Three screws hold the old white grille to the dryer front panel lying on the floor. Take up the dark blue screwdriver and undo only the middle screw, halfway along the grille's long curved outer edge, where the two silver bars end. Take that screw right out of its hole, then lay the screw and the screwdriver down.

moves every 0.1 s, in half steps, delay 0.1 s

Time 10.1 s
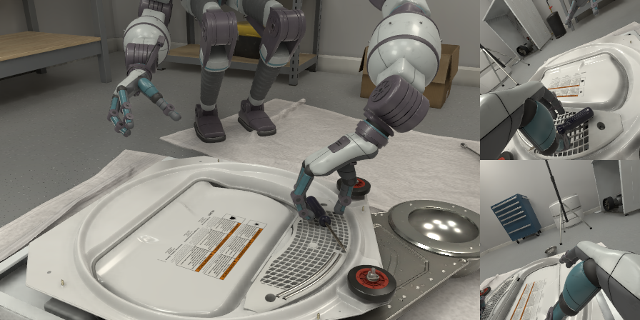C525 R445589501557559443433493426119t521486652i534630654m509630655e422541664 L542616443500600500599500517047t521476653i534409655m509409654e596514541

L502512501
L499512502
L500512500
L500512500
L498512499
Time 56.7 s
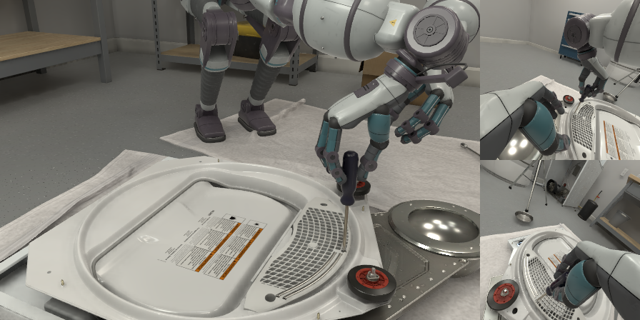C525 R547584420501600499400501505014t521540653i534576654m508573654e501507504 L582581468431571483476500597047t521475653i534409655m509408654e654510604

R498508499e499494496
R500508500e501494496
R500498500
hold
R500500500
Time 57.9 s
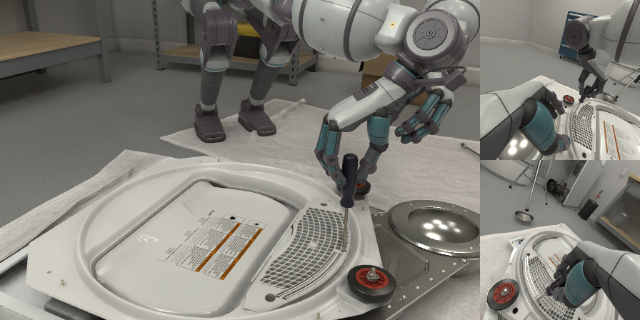C525 R547585420501600499400501505014t521540653i534576654m508573654e501506503 L582581468431571483476500597047t521475653i534409655m509408654e654510604

R503510497
R504508495
R502510494
R503510497500480500500
R503510499500454500500
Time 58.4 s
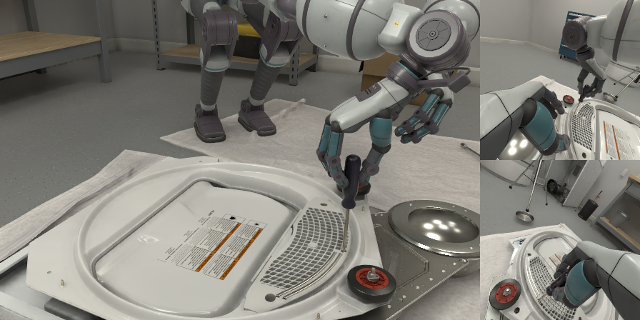C525 R547585419500600499400500504014t521540653i534576654m508573654e504504503 L582581468431571483476500597047t521475653i534409655m509408654e654510604

R500510500500436500500
R499512502498428499500
R499512504499424497500
R497512503501422498500
R499512504501422498500
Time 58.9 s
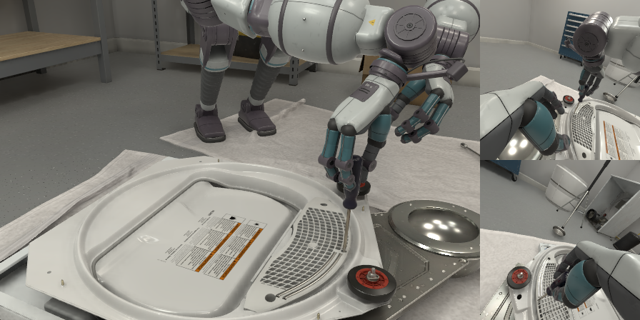C525 R548585419500600499416499446014t521540653i534576654m508573654e482515502 L582581468431571483476500597047t521475653i534409655m509408654e654510604

R499512504501422498500
R499512504501424498500
R497512501501424498500
R499512502501422498500
R497512503503422499500
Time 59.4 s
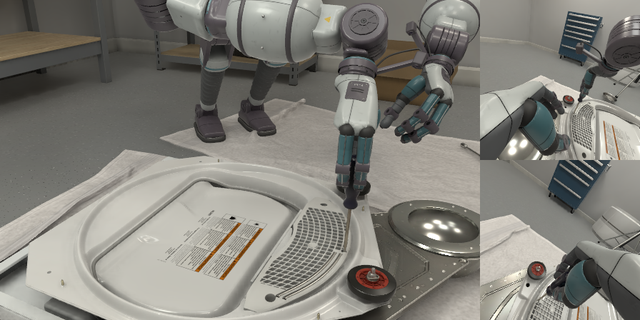C525 R548585418499600498470498405014t521540653i534576654m508573654e457518500 L582581468431571483476500597047t521475653i534409655m509408654e654510604

R497512503503424499500
R497512503501424498500
R497512503501422498500
R497512503503422499500
R496512501503424499500
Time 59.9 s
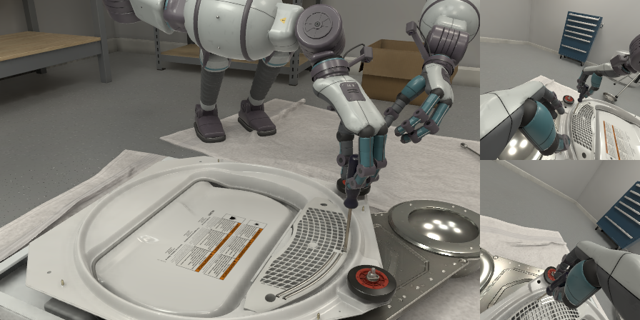C525 R548585419499600498539498408014t521540653i534576654m508573654e438514498 L582581468431571483476500597047t521475653i534409655m509408654e654510604

R495512503503424499500
R495512503503424499500
R496514501504424499500
R496514499504426499500
R496512499503424499500
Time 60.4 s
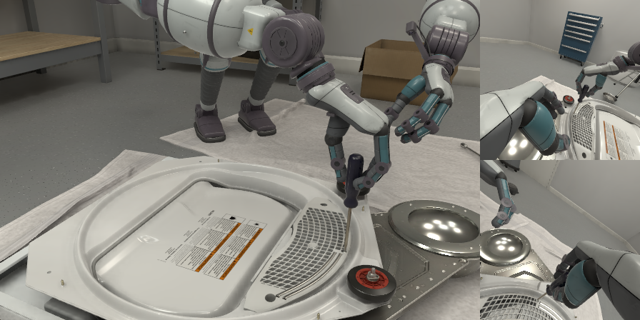C525 R548585419500600498588499453014t521540653i533576654m508573654e433504493 L582581468431571483476500597047t521475653i534409655m509408654e654510604

R496514501502422501500
R497514501501420503500
R499512502501422503500
R497514501501422503500
R498514499501422503500
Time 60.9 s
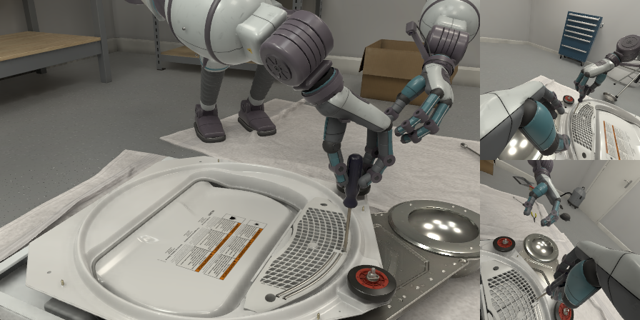C525 R548585419501600498598499521014t521540653i533576654m508573654e448504491 L582581468431571483476500597047t521475653i534409655m509408654e654510604

R499512502501440503500
R499512502501470503500
R496512501
hold
L500502500
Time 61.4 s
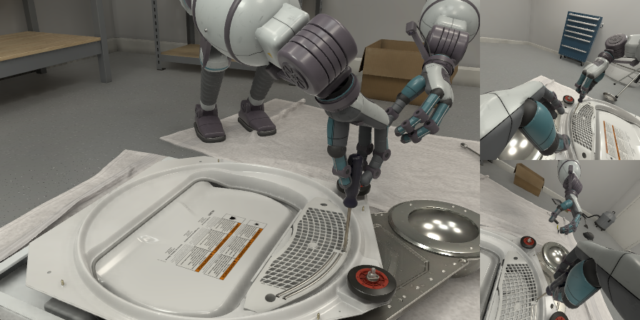C525 R548585419502600499585499553014t521540653i533576654m508573654e469500490 L582581468431571483476500597047t521475653i534409655m509408654e654510605

R496506501
R497496501
R497490501499516502500
R497486501499546502500e405512500
R497490501500568500500
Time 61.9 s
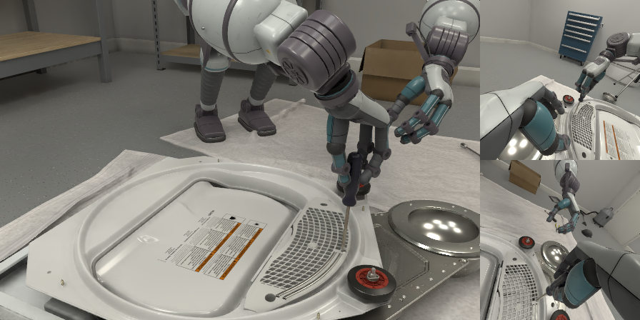C525 R547584419500600499589500545014t521540653i534576654m508573654e465500489 L582581468431570483476500597047t521475653i534409655m509408654e654510604

R499494502498574499500
R499500504499574497500
R499498502499570497500
R499500504499564497500 L500500500
R501498503499562497500
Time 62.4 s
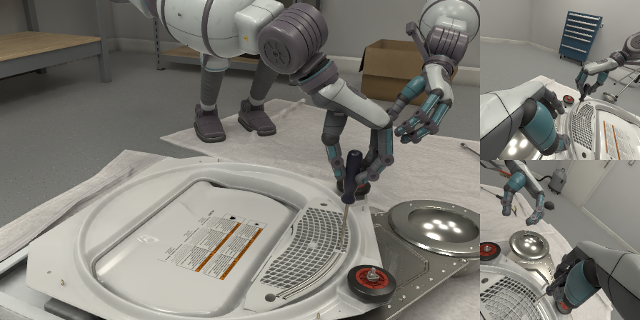C525 R547583419499600499598501482014t521540653i534576654m508573654e440503492 L582581468431571483476500597047t521475653i534409655m509408654e654510605

R499500504499560497500
R499498502499560497500
R499500502498560499500
R501500503498562499500
R502500501498564499500
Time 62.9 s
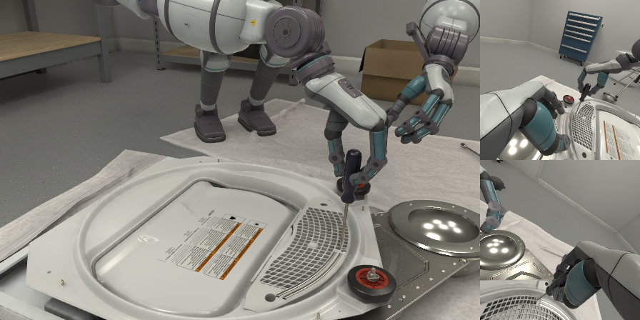C525 R547583419499600499574500433014t521540653i534576654m508573654e432504494 L582581468431571483476500597047t521475653i534409655m509408654e654510605

R500500500498574499500
R500498500498584499500
R501498503497594501500e564542517
R500500500499604502500
R500500500499610502500e609532513
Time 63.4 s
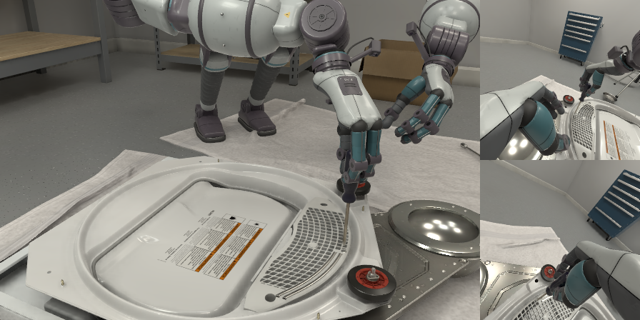C525 R547582420501600500508500400014t521540653i533576654m508573654e439515499 L582581468431571483476500597047t521475653i534409655m509408654e654510605

R501502503499612502500
R501500503499612504500e637512514
R501500504501612504500
R500500500501612503500
R501500503501612503500e651458510
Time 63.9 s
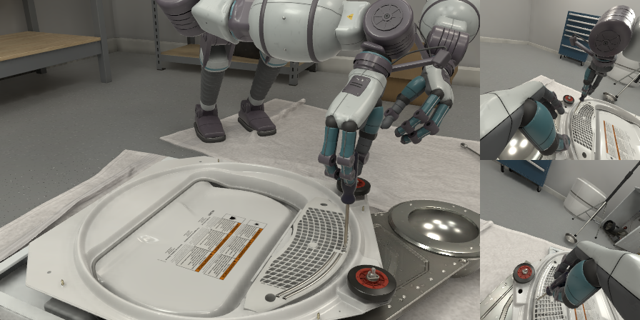C525 R546583420502600500420502441014t521540653i533576654m508573654e470521503 L582581468431571483476500597047t521475653i534409655m509408654e654510605

R501500504501598503500
R501498504501574503500
R498500506501546503500e559454494
hold
hold
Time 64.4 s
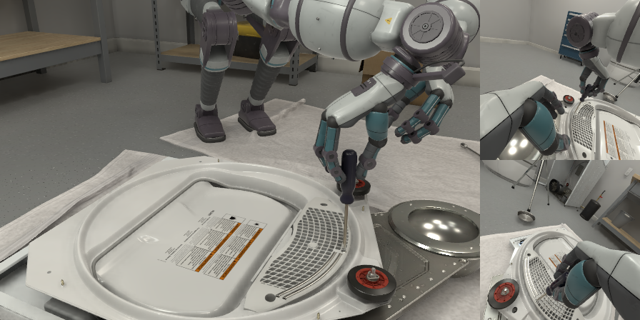C525 R546583420502600499400502504014t521540653i533576654m508573654e498510504 L582581468431571483476500597047t521475653i534409655m509408654e654510605

R502500501
hold
hold
hold
R503500499
R503502499
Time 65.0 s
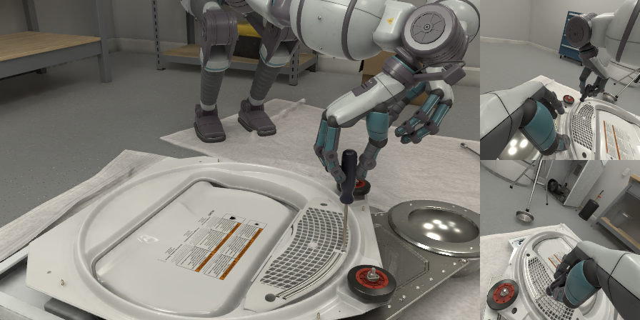C525 R546583420501600499400501504014t521540653i534576654m508573654e499509504 L582581468431571483476500597047t521475653i534409655m509408654e654510605

R503504499e502490494
Re499490491
R501504498
R500506500
R500508500e499494496
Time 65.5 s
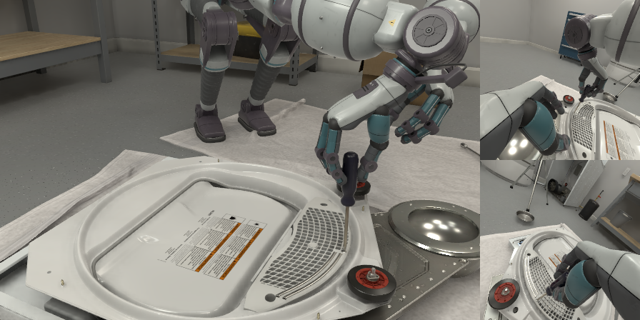C525 R547585420501600499400501504014t521540653i533576654m508573654e500507503 L582581468431571483476500597047t521475653i534409655m509408654e654510605

R499508502e498494493
R500500500e501502503
hold
R500500500
hold
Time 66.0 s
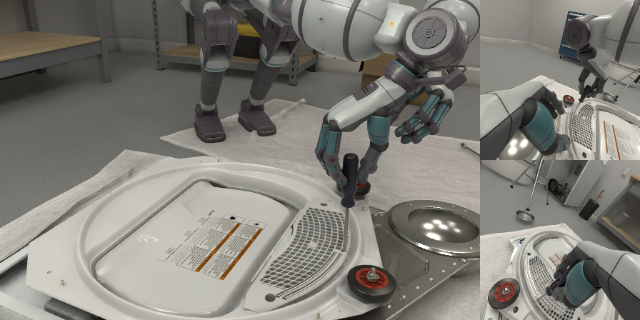C525 R547585420501600499400501504014t521540653i533576654m508573654e500507503 L582581468431571483476500597047t521475653i534409655m509408654e654510605

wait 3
R500506500
R500510500
R503510499
R503508497
R503508497
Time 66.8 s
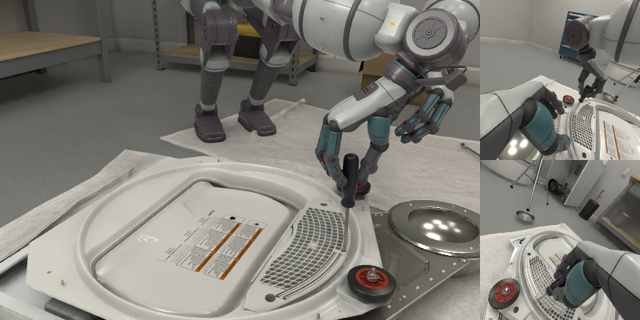C525 R547585420501600499400501504014t521540653i533576654m508573654e501506503 L582581468431571483476500597047t521475653i534409655m509408654e654510605

R501510496500498500500
R501510496500478500500
R503508499498452499500
R500510500498434499500
R499510502498426499500
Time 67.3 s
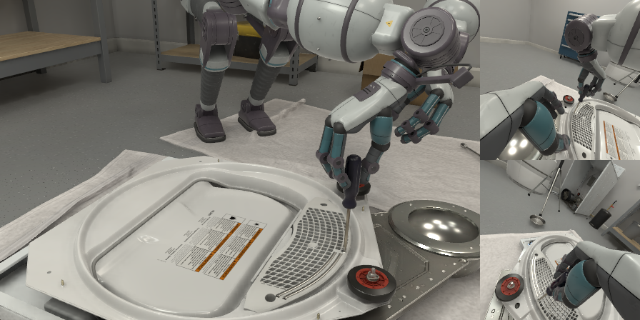C525 R548585419501600499402501482014t521540653i534576654m508573654e496509503 L582581468431571483476500597047t521475653i534409655m509408654e654510605

R499510502501422498500
R499512502501422498500
R499510502499424497500
R499510504499424497500
R499512504501422498500
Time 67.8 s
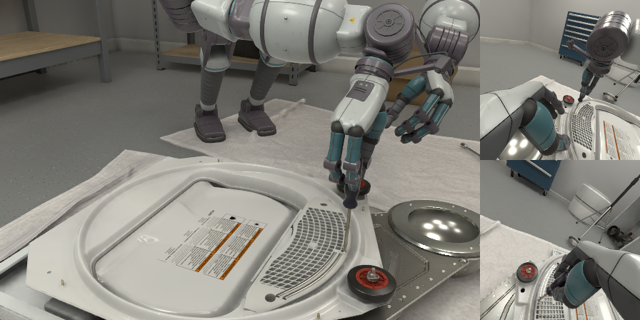C525 R548585419500600499436499423014t521540653i534576654m508573654e470519502 L582581468431570483476500597047t521475653i534409655m509408654e654510605

R499512504501422498500
R499512504501424498500
R497512503501424498500
R497512503501422498500
R497512503501422496500
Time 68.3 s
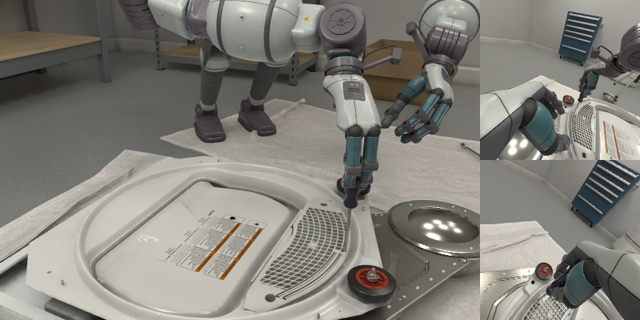C525 R548585419500600499500499400014t521540653i533576654m508573654e447518500 L582581468431571483476500597047t521475653i534409655m509408654e654510605

R497512501501424496500
R497512501503424499500
R497512501503424499500
R497512503501424498500
R495512503501424498500
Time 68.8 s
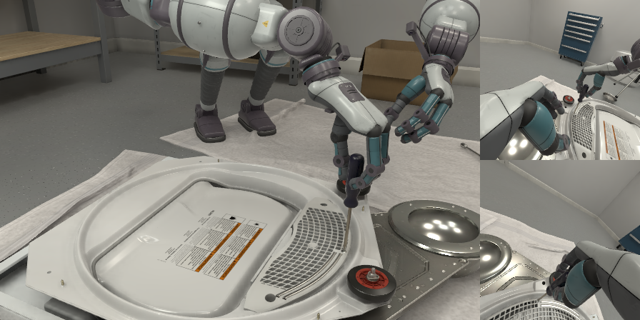C525 R548585419500600499564499423014t521540653i533576654m508573654e434510497 L582581468431571483476500597047t521475653i534409655m509408654e654510605

R496512501503424499500
R496512499504426499500
R496512499502424501500
R498512499500422500500
R497514501502422501500
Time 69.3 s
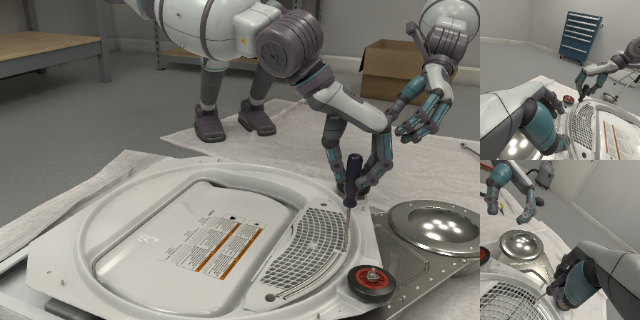C525 R548585419501600498598499482014t521540653i533576654m508573654e437504493 L582581468431571483476500597047t521475653i534409655m509408654e653510605

R499514502502422501500
R499512502501422503500
R500512500501424503500
R499512502501444503500
hold
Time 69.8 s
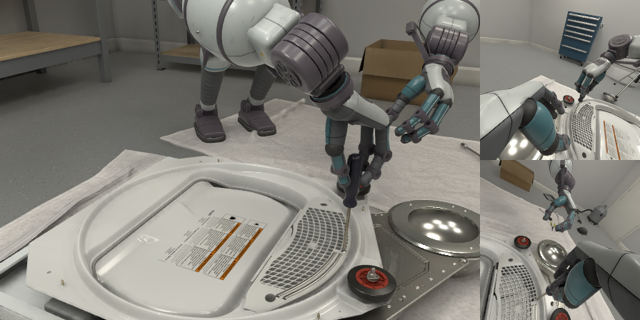C525 R548585419503600499588498548014t521540653i533576654m508573654e462501490 L582581468431571483476500597047t521475653i534409655m509408654e653510605

hold
R497512501 L500502500
hold
R497504501 L500502500
R496492501
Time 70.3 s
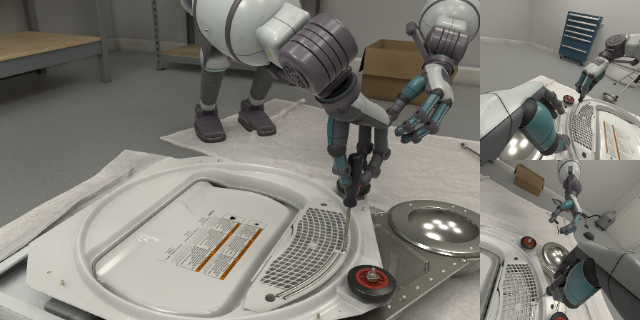C525 R548585419502600499585499553014t521540653i533576654m508573654e469500490 L582581468431571483476500597047t521475653i534409655m509408654e653510605

R498488499499522502500
R500486500500552500500e398518504
R497492501498570499500e379522508
R497496501498574499500e389516512 L500500500
R499498502499572497500
